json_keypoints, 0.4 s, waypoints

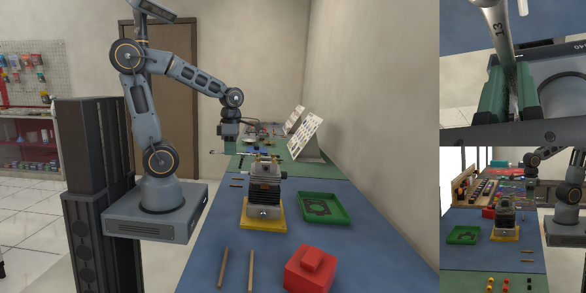R 279 111 228, 1 -1 -100, 1 -100 1, 13. Base. Camera 381 -715 456, -16 96 -25, 99 17 1
{"arm": {"points": [278.6, 112.1, 347.9, 279.3, 127.5, 227.8, 279.6, 95.0, 228.0]}, "base": [0.0, 0.0, 0.000]}

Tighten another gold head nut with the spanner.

{"arm": {"points": [285.6, 65.4, 365.5, 283.5, 74.6, 245.5, 288.4, 54.9, 245.6]}, "base": [0.0, 0.0, -0.001]}
